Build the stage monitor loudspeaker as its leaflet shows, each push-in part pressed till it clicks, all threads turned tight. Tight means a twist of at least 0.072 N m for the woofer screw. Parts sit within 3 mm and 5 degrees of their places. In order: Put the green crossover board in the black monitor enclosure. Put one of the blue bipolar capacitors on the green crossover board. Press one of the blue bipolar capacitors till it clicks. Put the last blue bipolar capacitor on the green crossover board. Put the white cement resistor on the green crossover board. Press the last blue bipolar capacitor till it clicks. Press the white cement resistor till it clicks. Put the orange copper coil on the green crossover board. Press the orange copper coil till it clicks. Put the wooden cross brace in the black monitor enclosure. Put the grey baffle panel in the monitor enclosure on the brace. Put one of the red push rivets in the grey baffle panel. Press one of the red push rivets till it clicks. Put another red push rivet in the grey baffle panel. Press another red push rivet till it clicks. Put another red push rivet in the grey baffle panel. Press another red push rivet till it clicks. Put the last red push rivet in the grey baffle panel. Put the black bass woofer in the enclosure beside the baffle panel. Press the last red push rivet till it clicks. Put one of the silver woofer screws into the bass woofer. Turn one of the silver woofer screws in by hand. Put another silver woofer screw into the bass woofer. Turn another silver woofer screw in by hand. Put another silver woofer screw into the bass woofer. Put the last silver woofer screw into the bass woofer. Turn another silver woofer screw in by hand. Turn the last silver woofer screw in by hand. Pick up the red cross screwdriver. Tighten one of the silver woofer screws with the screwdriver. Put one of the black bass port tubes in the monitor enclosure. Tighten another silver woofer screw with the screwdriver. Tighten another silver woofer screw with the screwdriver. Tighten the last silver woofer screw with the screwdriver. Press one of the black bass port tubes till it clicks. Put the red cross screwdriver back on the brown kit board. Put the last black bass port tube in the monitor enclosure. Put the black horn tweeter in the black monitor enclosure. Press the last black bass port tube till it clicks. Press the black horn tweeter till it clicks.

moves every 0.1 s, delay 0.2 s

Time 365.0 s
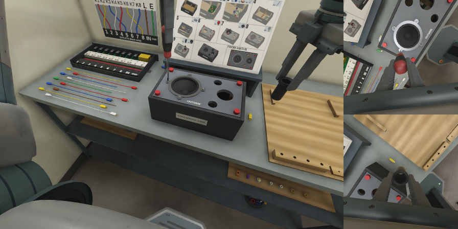C550 R587576342500600500519500402040e633499271 L497557374500600499531499405028e419497341

L500499499
hold
L501498499501499500500
L502490500501492500500
L507482503500484500500
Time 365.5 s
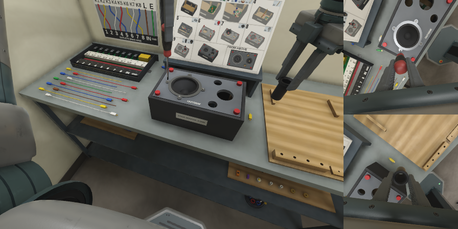C550 R587576342500600500519500402040e633499271 L497556374500600499531500405028e419497341

L524481511500478500500e533487500
L542487519500477500500e553489504
L555495526501476500500e566494507
L556501526501476500500e567501508
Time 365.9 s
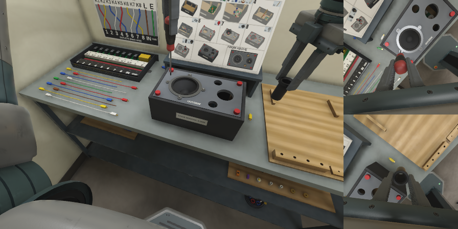C550 R588576342501600500519500402040e633499271 L502551377500600499549499413028e424494340

L541510519501476500500e548505507
L521516510501474500500e526505504
L506514503501463499500e510500500
L499507499501450499500e505494496
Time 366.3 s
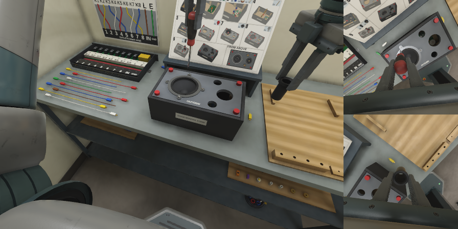C550 R587576342500600500519500402040e632499271 L519553385499600499572500430028e444493342

L499500498500440499500e507489492
L499499498500436500500
L500499499500435500500e511487490
L499499499500436500500
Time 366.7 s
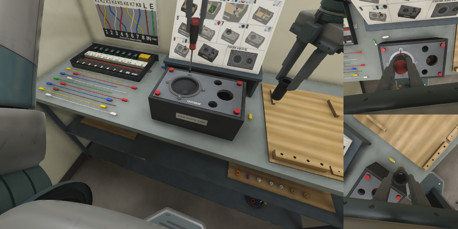C550 R587576342500600500519500402040e633499271 L520556385500600500599500484028e447491341

L499499499500436500500e512486489
L499499499500436500500
L499498499500436500500e509494495
L500498499500437500500e503502501
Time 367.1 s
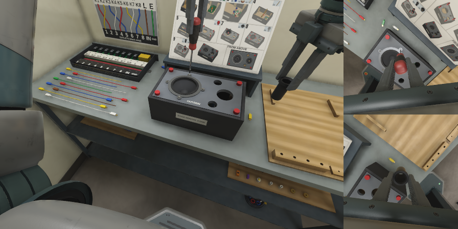C550 R587576342500600500519500402040e633499271 L520556385500600500581500558028e449485337

L499499499500437500500
L499499499500439500500
L499499499501456500500
L500498498501477500500
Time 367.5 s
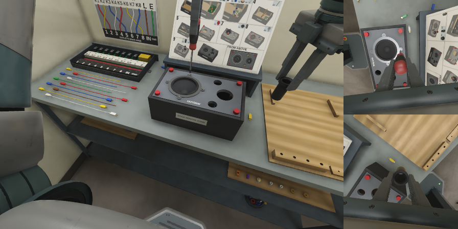C550 R587576342500600500520500402040e633499271 L520556385500600499517501599028e451483335

L499499499
hold
hold
L499499499500500500500
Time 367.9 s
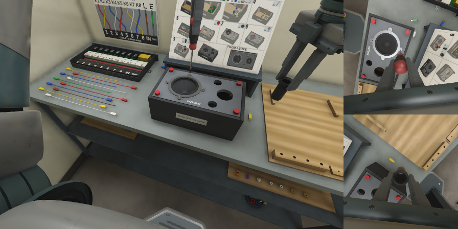C550 R587576342500600500519500402040e633499271 L520556386500600500488500599028e452481333

hold
L499500498
L498502499e499507506
L498505499e497510509
L498507499500502500500e495514512
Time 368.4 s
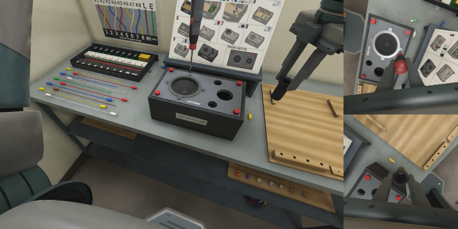C550 R587576342500600500519500402040e633499271 L520556386500600500488500599028e452481333

L499506499500519500500e491522519
L500503499500541500500e491525520
L499501500499557500500
L499501500499563499500
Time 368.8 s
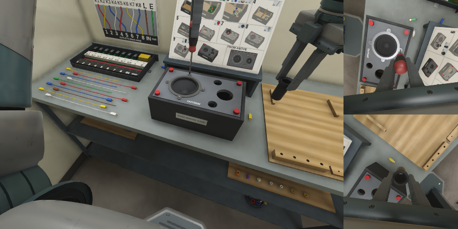C550 R587576342500600500520500402040e633499271 L520558385500600500493500600028e449485336

L499501499499565499500e496520514
L499501499500565500500
L500501498500565500500
L500501499500565500500e500518512
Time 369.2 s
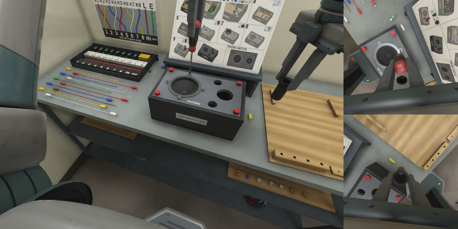C550 R587576342500600500519500402040e633499271 L520558386500600500568500573028e446492342

L499501499499564500500
L499501499499564500500e501510506
L499501498500564500500
L499501498500564500500
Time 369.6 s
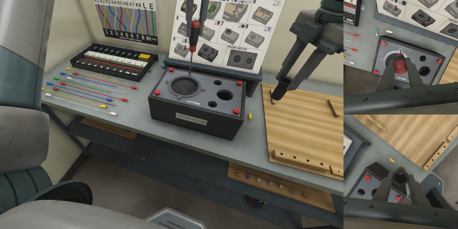C550 R587576342500600500519500402040e633499271 L520558386500600500599500513028e445497345

L499501498500565500500e501515508
L499500499500565500500
L499500498500565500500
L499500498500565500500e502514508
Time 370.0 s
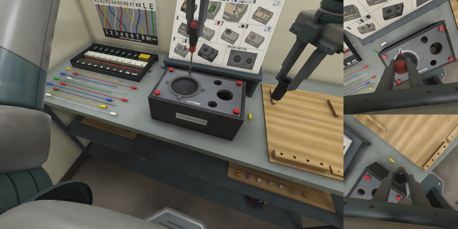C550 R587576342500600500519500402040e633499271 L520558385500600500580500440028e444501347

L499500498500565500500
L498500498500565500500e502512506
L498500498500565500500
L498500499500565500500e503513506
